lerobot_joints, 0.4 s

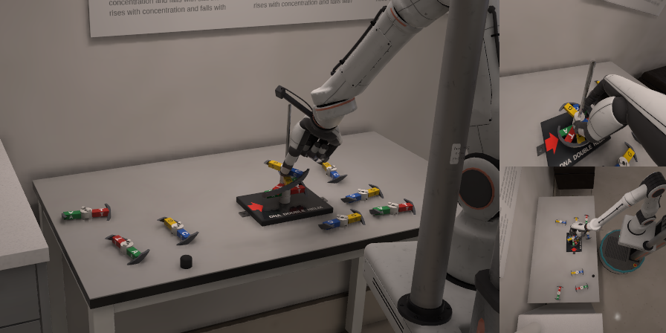R joints -30 13 128 -100 23 148, 591 251 115, 20 37 -91, 88 -48 0, 10, tips 21 43 176, 23 85 178, 10 64 89, -15 61 79, -31 59 72. Torso joints 492. Camera -1015 623 794, 91 -16 -38, -16 -99 3
{"j1.pos": -29.7, "j2.pos": 12.9, "j3.pos": 128.3, "j4.pos": -99.6, "j5.pos": 22.7, "j6.pos": 147.8, "grip.pos": 7, "thumb_x.pos": 21.4, "thumb_y.pos": 43.3, "thumb_z.pos": 176.1, "index_x.pos": 22.7, "index_y.pos": 85.0, "index_z.pos": 177.9, "middle_x.pos": 9.6, "middle_y.pos": 64.3, "middle_z.pos": 89.2, "ring_x.pos": -14.7, "ring_y.pos": 61.5, "ring_z.pos": 79.3, "little_x.pos": -31.2, "little_y.pos": 59.4, "little_z.pos": 72.2, "t1.pos": 492.0}

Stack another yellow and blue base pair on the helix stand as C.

{"j1.pos": -29.7, "j2.pos": 12.8, "j3.pos": 128.4, "j4.pos": -99.3, "j5.pos": 22.7, "j6.pos": 147.3, "grip.pos": 9, "thumb_x.pos": 21.5, "thumb_y.pos": 41.5, "thumb_z.pos": 176.3, "index_x.pos": 22.1, "index_y.pos": 86.9, "index_z.pos": 178.0, "middle_x.pos": 9.6, "middle_y.pos": 64.3, "middle_z.pos": 88.1, "ring_x.pos": -14.2, "ring_y.pos": 61.3, "ring_z.pos": 79.5, "little_x.pos": -30.5, "little_y.pos": 59.1, "little_z.pos": 72.5, "t1.pos": 491.8}
